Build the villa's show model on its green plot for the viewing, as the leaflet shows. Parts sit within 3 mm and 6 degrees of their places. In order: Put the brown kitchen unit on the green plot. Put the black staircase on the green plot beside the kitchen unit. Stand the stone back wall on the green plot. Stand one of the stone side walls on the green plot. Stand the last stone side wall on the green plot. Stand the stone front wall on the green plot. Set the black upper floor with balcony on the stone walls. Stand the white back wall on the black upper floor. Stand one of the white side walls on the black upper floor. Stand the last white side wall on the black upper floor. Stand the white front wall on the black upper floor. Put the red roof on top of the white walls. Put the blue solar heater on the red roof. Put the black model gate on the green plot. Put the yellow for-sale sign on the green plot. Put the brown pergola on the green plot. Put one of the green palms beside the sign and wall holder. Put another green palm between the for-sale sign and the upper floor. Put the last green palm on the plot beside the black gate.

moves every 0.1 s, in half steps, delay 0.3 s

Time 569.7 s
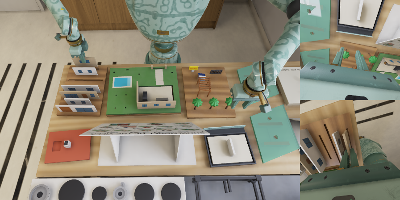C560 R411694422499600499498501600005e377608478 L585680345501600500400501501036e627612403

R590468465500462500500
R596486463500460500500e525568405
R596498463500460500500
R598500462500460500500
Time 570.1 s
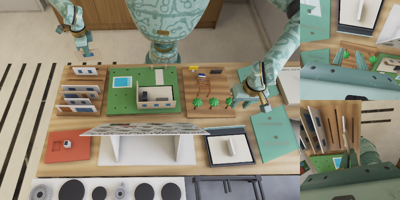C560 R422681418499600499479501598005e377613473 L585680346501600500400501501036e627612403

R599502464500462500500
R597504465498462501500
R599504464497462499500e566514401
R598502462499462498500e570496404
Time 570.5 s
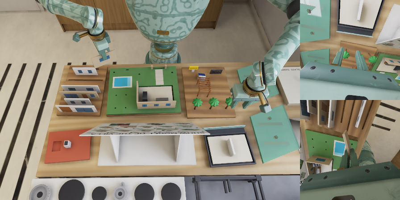C560 R444680409498600499450500587005e385627450 L585680345501600500400501501036e627612403

R596502463500460500500e571484410
R597502465499460498500e580486418
R596502466499462498500
R597502465499462498500
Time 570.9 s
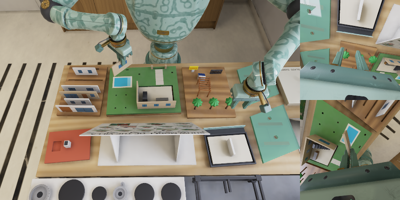C560 R469681400497600498424499565005e404629423 L585680345501600500400501501036e627611403

R596502463499462498500
R596504463499462498500
R597508465499462498500
R596516463499462498500
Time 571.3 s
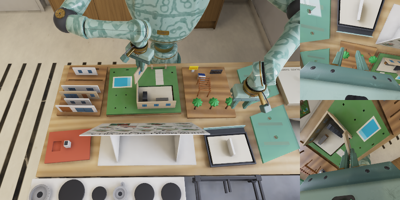C560 R490681392497600497408499539005e424628409 L585680345501600500400501501036e627612403

R590532465498466497500
R581546469498470497500
R560558478499478498500e566520501
R537562487499488498500e543520507
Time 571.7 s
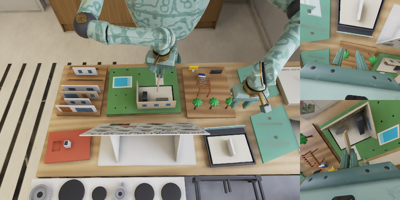C560 R511684383498600497401498511005e445627402 L585680345501600500400501501036e627612403

R518552495
R504532499
R498516501
hold
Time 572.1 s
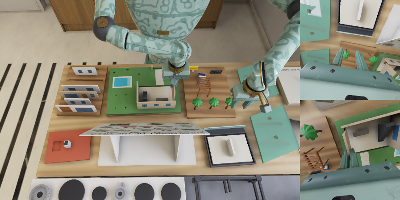C560 R523697379498600496400498496005e456631403 L586680345501600500400501501036e627611403

hold
hold
R500502500
R501506497
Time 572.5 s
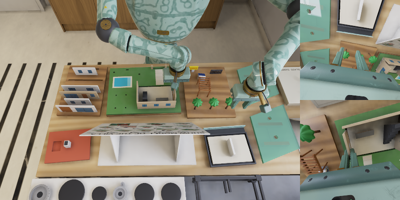C560 R523700379499600496400499497005e456633404 L585680345501600500400501501036e627612403

R499508496
R498508497
R499510498
R501510497
R501510497502498499500
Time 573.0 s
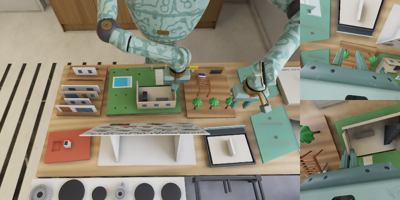C560 R523701378499600496400499497005e457634404 L585680345501600500400501501036e627612403

R501508497504500499500
R501508497504500499500
R499506498503500501500
hold
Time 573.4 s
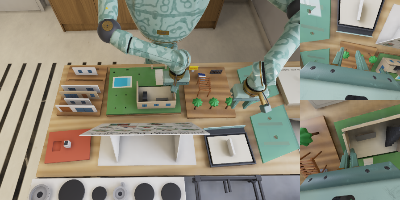C560 R523704377499600497400499496005e458635405 L585680345501600500400501501036e627612403

hold
R500500500500500500515
hold
hold
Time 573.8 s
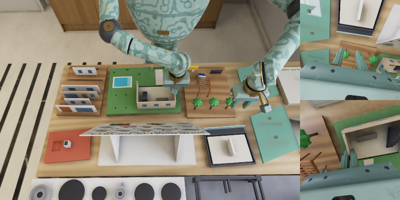C560 R523705377499600499400499496005e458635405 L585680345501600500400501501036e627612403

hold
hold
R500486500
R500472500
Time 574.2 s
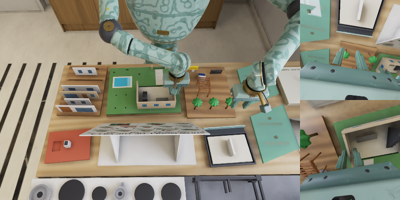C560 R523705377499600499400499496020e458635405 L585680345501600500400501501036e627612403

R498454501
R494442502
R474448501500496500500
R447462500501490502500
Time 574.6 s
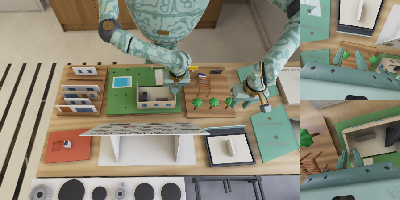C560 R523702377499600499400499496020e458633404 L585680345501600500400501501036e627612403

R418476501501478502500
R398486500502466499500
R391494500502458499500
R389498501501454502500
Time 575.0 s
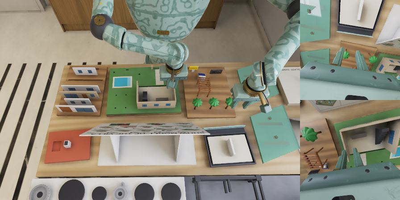C560 R515690377499600499400499490020e445625402 L586680345500600500400500501036e627612403

R392500501501454502500
R393502500500454500500
R392502501500454500500
R389500501501452502500
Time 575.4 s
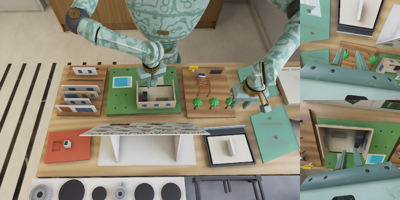C560 R494689377499600499407499463020e429621404 L585680345501600500400501501036e627612403

R391502500501452502500
R391502500500452500500
R393502500500454500500
R391500500500454500500
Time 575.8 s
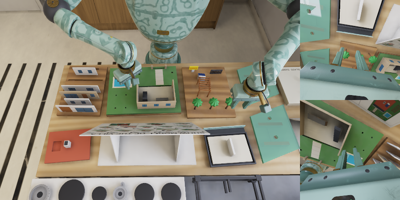C560 R467690377499600499430499429020e406615416 L585680345501600500400500501036e627612403

R393502500500454500500
R391502500501452502500
R391504500501454502500
R394508498500456500500
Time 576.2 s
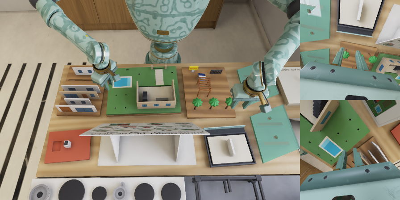C560 R442690377499600499459499409020e394610427 L585680345501600500400500501036e627612403

R402516499498466501500
R418522501498480501500
R448524502500490500500
R476522500
